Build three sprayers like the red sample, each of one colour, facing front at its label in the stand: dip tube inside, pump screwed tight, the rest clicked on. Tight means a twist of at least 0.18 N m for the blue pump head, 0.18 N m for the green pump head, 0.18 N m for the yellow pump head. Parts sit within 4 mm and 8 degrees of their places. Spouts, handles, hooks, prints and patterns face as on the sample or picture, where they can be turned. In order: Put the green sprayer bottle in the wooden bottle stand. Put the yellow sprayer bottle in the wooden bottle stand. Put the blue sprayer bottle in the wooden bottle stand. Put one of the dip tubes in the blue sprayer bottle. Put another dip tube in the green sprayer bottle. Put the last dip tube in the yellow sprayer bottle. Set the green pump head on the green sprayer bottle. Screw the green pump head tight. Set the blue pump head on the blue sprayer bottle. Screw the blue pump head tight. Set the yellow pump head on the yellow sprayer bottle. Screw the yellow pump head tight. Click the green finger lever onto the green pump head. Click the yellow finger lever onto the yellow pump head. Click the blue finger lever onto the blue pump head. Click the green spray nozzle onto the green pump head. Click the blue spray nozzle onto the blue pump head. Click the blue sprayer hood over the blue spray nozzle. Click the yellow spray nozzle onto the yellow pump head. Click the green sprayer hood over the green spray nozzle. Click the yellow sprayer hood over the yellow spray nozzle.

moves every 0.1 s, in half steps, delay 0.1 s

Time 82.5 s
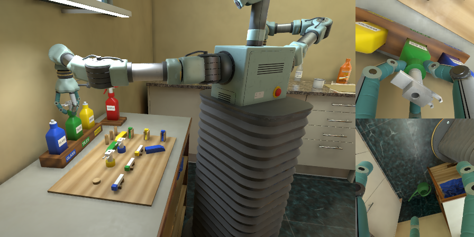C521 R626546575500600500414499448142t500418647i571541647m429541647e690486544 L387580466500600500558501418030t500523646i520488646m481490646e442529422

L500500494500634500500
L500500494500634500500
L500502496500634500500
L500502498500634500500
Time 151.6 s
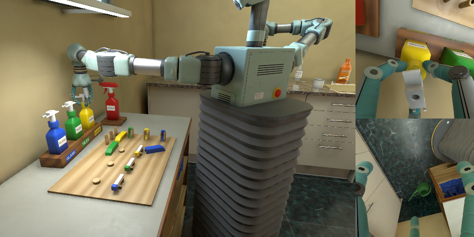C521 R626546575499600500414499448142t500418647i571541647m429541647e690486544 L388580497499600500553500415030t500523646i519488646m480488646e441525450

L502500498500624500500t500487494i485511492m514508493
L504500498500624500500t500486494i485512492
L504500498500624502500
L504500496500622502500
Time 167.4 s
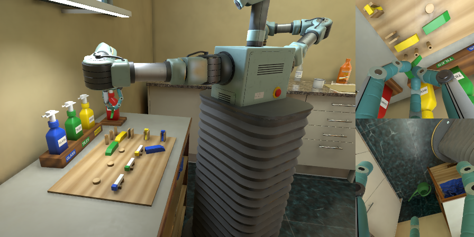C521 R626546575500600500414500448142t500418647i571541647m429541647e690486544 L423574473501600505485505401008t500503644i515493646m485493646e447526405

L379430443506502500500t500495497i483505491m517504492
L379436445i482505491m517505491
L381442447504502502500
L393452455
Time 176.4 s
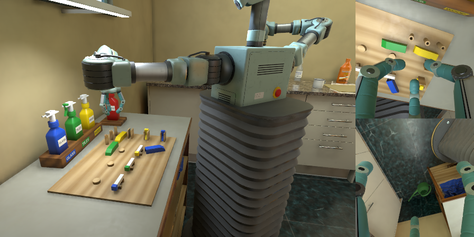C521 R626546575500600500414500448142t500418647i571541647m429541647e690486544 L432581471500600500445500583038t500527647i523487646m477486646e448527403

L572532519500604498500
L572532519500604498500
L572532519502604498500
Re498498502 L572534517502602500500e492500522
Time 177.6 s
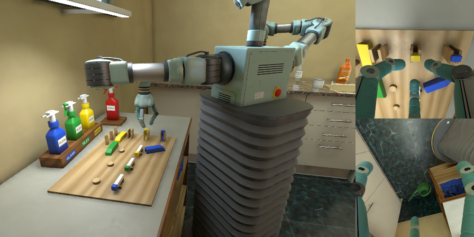C521 R626546575500600500414499448142t500418647i571541647m429541647e690486544 L467599481500600500593500537038t500527647i523487646m477486646e443530416

L500498498
hold
hold
hold
L500498498
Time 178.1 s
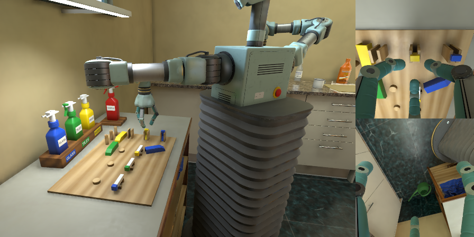C521 R626546575500600500414499448142t500418647i571541647m429541647e690486544 L467599481500600500593500537038t500527647i523487646m477486646e443530416

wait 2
L500520496
L500538496500500498500
L502544496
L500534498
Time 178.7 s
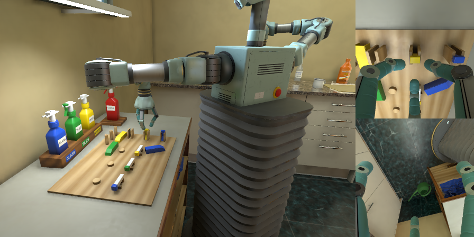C521 R626546575499600500414499448142t500418647i571541647m429541647e690486544 L467604481501600500593500537038t500527647i523487646m477486646e443532416

L500518498
hold
L502498498
hold
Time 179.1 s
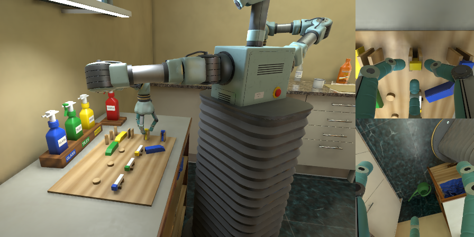C521 R626546575500600500414499448142t500418647i571541647m429541647e690486544 L467607481501600500593499537038t500527647i523487646m477486646e443532416

hold
Lt500495500i496502500m503502500
hold
Lt500495500m503502500
L502498498t500495500i496502500m503502500
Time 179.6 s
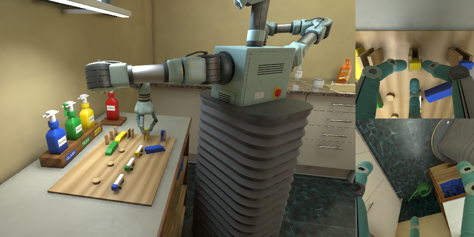C521 R626546575500600500414499448142t500418647i571541647m429541647e690486544 L467607481501600500593499537030t500522647i520489646m480488646e443532416

Lt500495500i496502500m503502500
Lt500495500i496502500m503502500
Lt500501500i496502500m504502500
Li501500500m504502500
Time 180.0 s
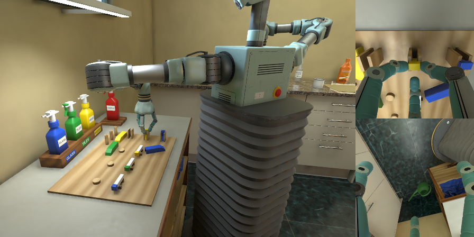C521 R626546575499600500414499448142t500418647i571541647m429541647e690486544 L467607481501600500593499537022t500519647i516490647m483490646e443532416

Lm504502501
Lm504502501
Lm504503500
Lm505504499
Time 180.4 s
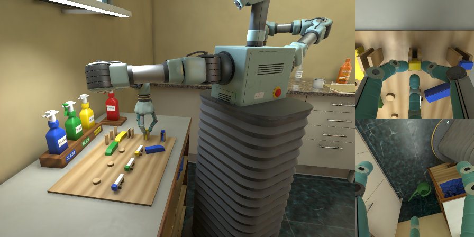C521 R626546575500600500414499448142t500418647i571541647m429541647e690486544 L467607480501600500593499537021t500520647i518490647m487492647e443532416

Lm505504499
Lm505503500
Lm504502500
Lt500499500i499500500
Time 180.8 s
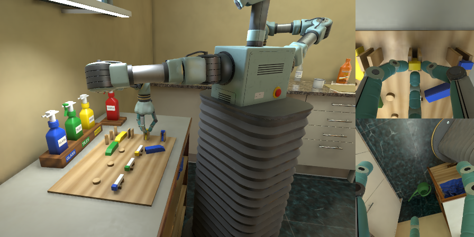C521 R626546575500600500414499448142t500418647i571541647m429541647e690486544 L467607480501600500593499537017t500520647i518490647m493496647e443532416

Lt500494498i493504497m506503496
Lt500489495i487508493m511506492
Lt500491496i490506495m508504494
Lt500491497i491507496m507504496
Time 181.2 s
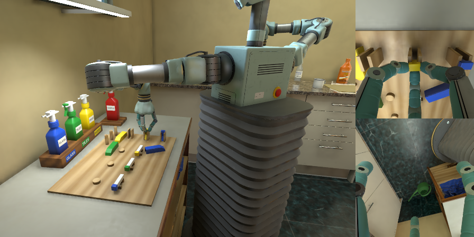C521 R626546575500600500414499448142t500418647i571541647m429541647e690486544 L467607480501600500593499537009t500518646i515490645m498499644e443532416

L500480498i491507495
L500450498
L498420500t500492496i491508495
L494404500
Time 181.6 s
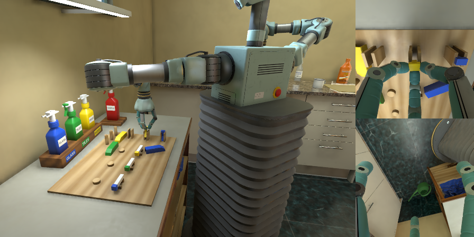C521 R626546575500600500414499448142t500418647i571541647m429541647e690486544 L467602480501600500593499537009t500517646i515490646m498499644e444531415

L472406500502500500500t500490495i489509494m508504495
L434418503502498500500t500489495i488510493m509505494
L398430507504498500500t500488494i486511492m510506492
L376436509504498500500t500492496i491508495m505504496
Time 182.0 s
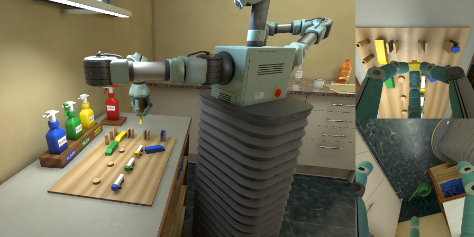C521 R626546575499600500414499448142t500418647i571541647m429541647e690486544 L459586481501600501593499537008t500517646i515490646m498499644e444527412

Re496498502 L368440512506498500500t500491496i490509495m506504496e500480502
L364442512t500490495i489510493m507504495
L364442512506498502500t500488495i487511493m509505494
L366440512506498502500t500488494i487511492m510506493
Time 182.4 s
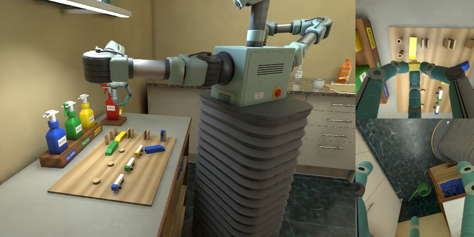C521 R626546575500600500414499448142t500418647i571541647m429541647e690486544 L430573484502600505592497539008t500517646i514491646m498499644e444523413

L366440510
L364442512504498502500
L370446510504498502500
L382452507504498502500
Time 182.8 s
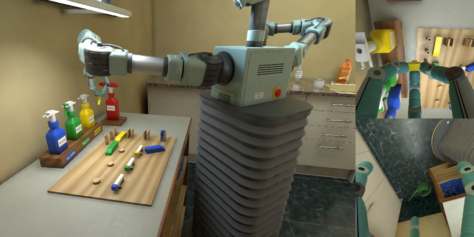C521 R626546575500600500414500448142t500418647i571541647m429541647e690486544 L408564486502600508592495540008t500517646i514491646m498499644e443519420

L398458505e497456588
L422468505e501460584
L446476503i487512492m509505494
L474486500500500502500
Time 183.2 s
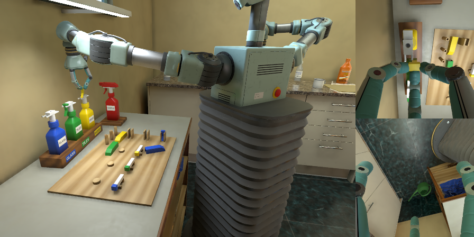C521 R626546575500600500414500448142t500418647i571541647m429541647e690486544 L390557487502599510591494540008t500517646i514491646m498499644e442512435

Lt500491496i490511494m506504497
Lt500492496i492510494m504503497
L502498498
hold
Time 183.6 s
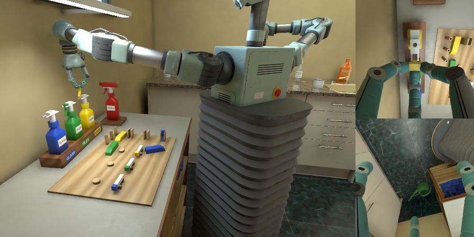C521 R626546575500600500414500448142t500418647i571541647m429541647e690486544 L387556487501600510591495540009t500518646i515491646m498499644e442510440

L504500498500500502500i491509495
L504502498500500504500
L504506496498502504500
L504512498
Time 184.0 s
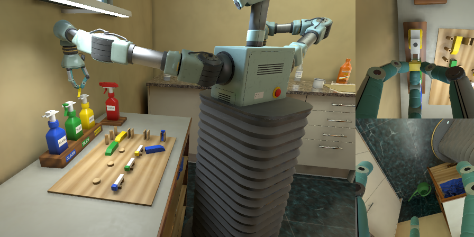C521 R626546575500600500414499448142t500418647i571541647m429541647e690486544 L387557487500600510592497540009t500518646i515491646m498499644e442511438

L504518498
L504524498
L502518498
hold
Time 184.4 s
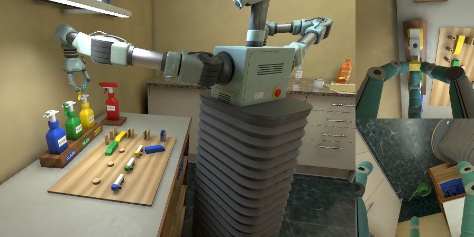C521 R626546575500600500414500448142t500418647i571541647m429541647e690486544 L387561487500600509592497539009t500518646i515491646m498499644e442512438

hold
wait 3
L504496500t500491496i491510494m504502498
hold
hold
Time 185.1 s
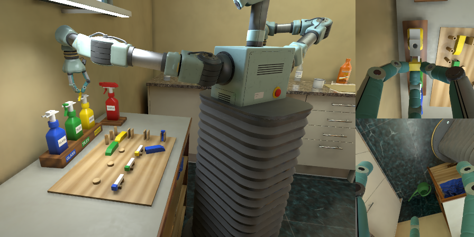C521 R626546575500600500414500448142t500418647i571541647m429541647e690486544 L387562487500600509592497540009t500518646i515491646m498499644e442513437

L504496498
Lt500490496i490510494
Li490510493m505503497
L502502498t500489495i489511493
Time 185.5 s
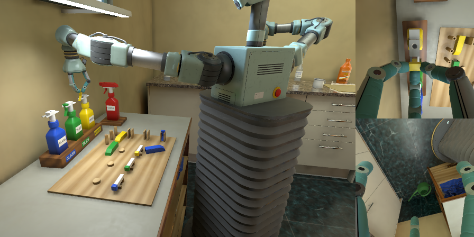C521 R626546575500600500414500448142t500418647i571541647m429541647e690486544 L388561487500600509592497539009t500518646i515491646m498499644e442513437

L502520498500498498500
L502536498m506504496
L502536498
L502524498500498500500i488512493
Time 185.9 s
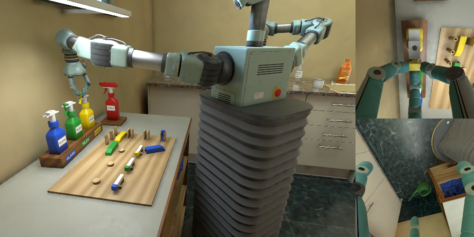C521 R626546575500600500414500448142t500418647i571541647m429541647e690486544 L388566487501600509591496540009t500518646i515491646m498499644e441515437

L502510496t500488494i488512492
hold
hold
Li487512491m507504495
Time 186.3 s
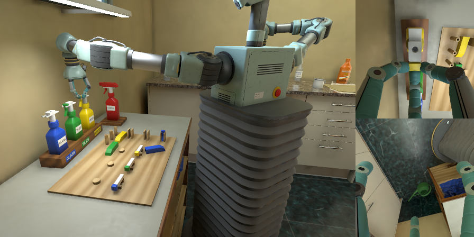C521 R626546575500600500414500448142t500418647i571541647m429541647e690486544 L387569487500600509591496541009t500517646i515491646m498499644e441516436

Lt500489495i488510493m506504496
Lt500495498i495505497m503502498
L502494500t500501500i501500500m499500500
L504488500498500500500t500502500i502499500m498499500
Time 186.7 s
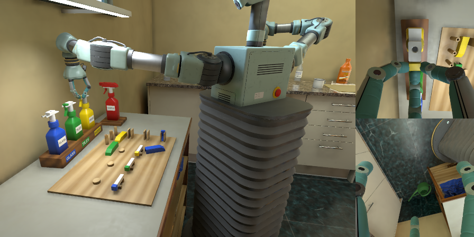C521 R626546575500600500414500448142t500418647i571541647m429541647e690486544 L387569487500600509591496541009t500518646i515491646m498499644e441516436

L504480500492500500500t500503500i502499500m497498500
L504474502488500500500t500503500i503499500m496498500
L504470506486500500500t500505500i505498500m489494501
L504474506490500500500t500503500i503498500m486492502
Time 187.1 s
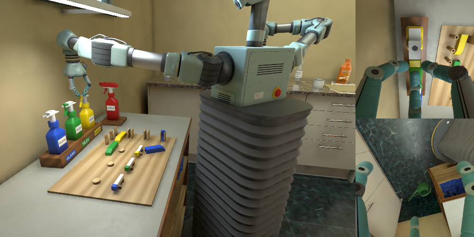C521 R626546575500600500414500448142t500418647i571541647m429541647e690486544 L387565487501600503591498541019t500523646i519489646m493496644e441513441

Lt500500501i501500500m488493502
Lt500499500
hold
Li500500501
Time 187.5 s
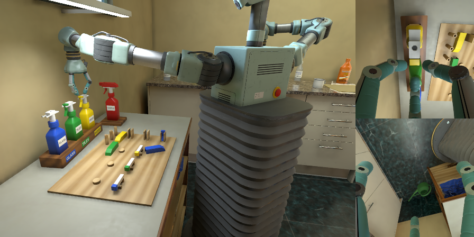C521 R626546575500600500414500448142t500418647i571541647m429541647e690486544 L388563488501600500591499541029t500523647i520489646m481490646e442512443

Lm499499500
Lt500499500i499500500m501500500
L502498500t500496500i495502500m504502500
L502500500t500496500
L504500502500500502500t500496500i496503500m504502500
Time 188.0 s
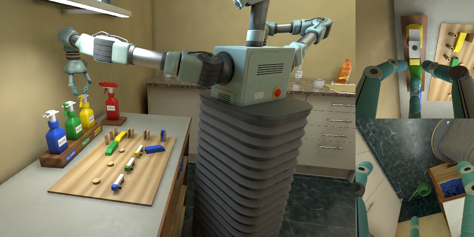C521 R626546575500600500414499448142t500418647i571541647m429541647e690486544 L387563488501600500591499541025t500521646i518489647m482490646e442512443

L504500502t500496500i495503500m504502500
L502500502t500496500i495503500m504502500
L502502502t500496500i495503500m504502500
Lt500496500i495503500m504502500
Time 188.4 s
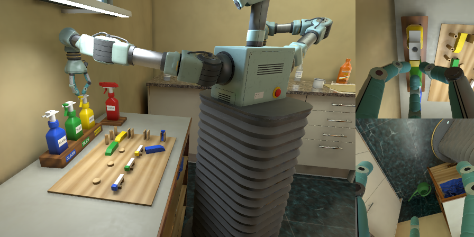C521 R626546575500600500414500448142t500418647i571541647m429541647e690486544 L387564488500600500591500541016t500516646i513492647m486492646e442512443

L504502502498500500500t500496500i495503500m504502500
L502504502t500496500i495503499m504503500
L502510500500502500500t500496500i495503499m504503500
L502514498t500495500i496502500m504503500
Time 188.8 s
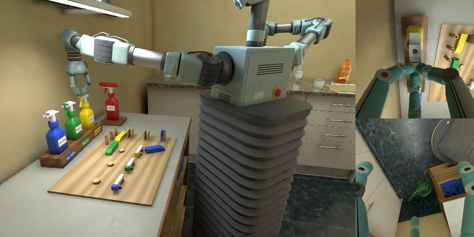C521 R626546575500600500414500448142t500418647i571541647m429541647e690486544 L387565489500600499591500541004t500511646i508496647m491495647e442513444

L504516498t500495500m505502500
L502520496500502500500t500495500
L500528496t500497498i495504497m506503496
L498528496t500493496i490508494m511507493
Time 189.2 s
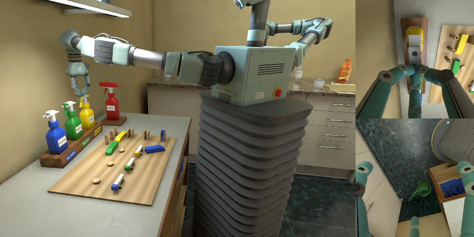C521 R627546575499600500414499448142t500418647i571541647m429541647e690486544 L388566490499600501592500540000t500507647i505495647m492496649e441514444

Lt500491495i487510492m515509491
L496512494
L498492494496498498500
L498486494498496500500
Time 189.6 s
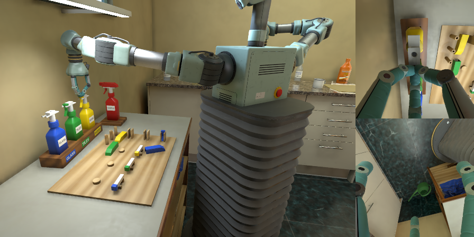C521 R627546575499600500414499448142t500418647i571541647m429541647e690486544 L388566490499600501592500540000t500507646i504496646m493497648e442514444

hold
hold
L508492496500500500500
L506494498
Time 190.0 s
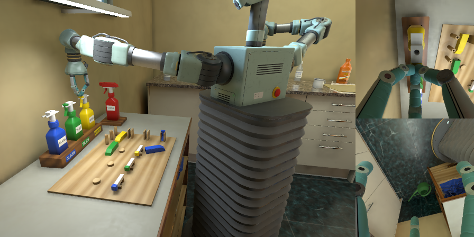C521 R626546575500600500414500448142t500418647i571541647m429541647e690486544 L387565489499600500591501541000t500507647i505497647m493497648e442513444

hold
hold
Lm513506492
Lt500496498i495504497m506503496
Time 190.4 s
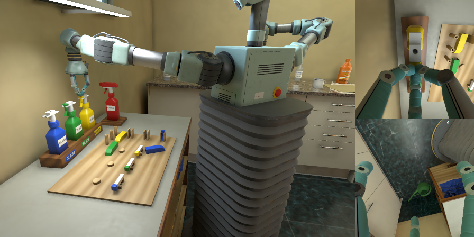C521 R626546575500600500414499448142t500418647i571541647m429541647e690486544 L388565489499600500591501541000t500507647i505497647m493497648e442513444

hold
Lt500497498
L502498498
hold
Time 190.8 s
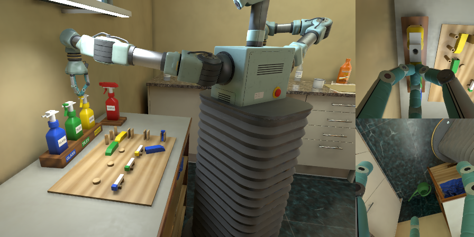C521 R626546575500600500414500448142t500418647i571541647m429541647e690486544 L387565489499600500591501541000t500508647i505497647m493497648e442513444

hold
Li495503497
L512492498500496500500t500497498i496503497m505502497
L536478502500484500500t500504499i503499498m498498498
L564472503500468500500t500514500i514493500m488493499
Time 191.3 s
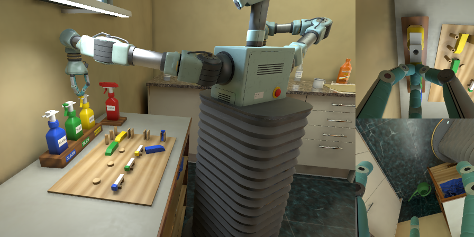C521 R626546575500600500414500448142t500418647i571541647m429541647e690486544 L388565489500600500591501542000t500508647i505497647m493497647e442513444

L594492507500452500500t500519500i519490500m483490500
L614518509502442500500
L624538513502438500500t500507500m492495500
L628546514502434498500i503498500
